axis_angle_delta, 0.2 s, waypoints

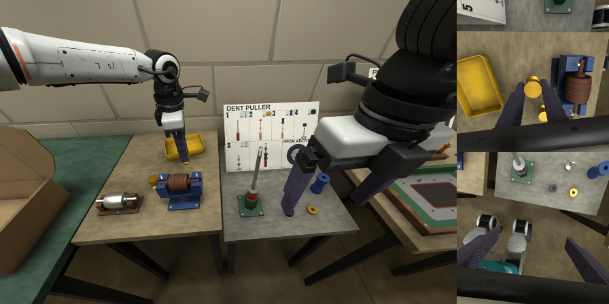R 280 -200 214, 0 0 -100, 0 -100 0, 128. L 540 89 117, -1 0 -100, -99 -11 1, 31. Base. Camera 153 -10 475, 73 -9 -68, -12 -99 0

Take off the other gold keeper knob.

right position: 0.0 0.0 0.0
left position: 1.1 0.6 -4.6; rotation: 0.21 -0.27 0.94 2.1; gripper: 1.8
base: 0.0 0.0 0.0
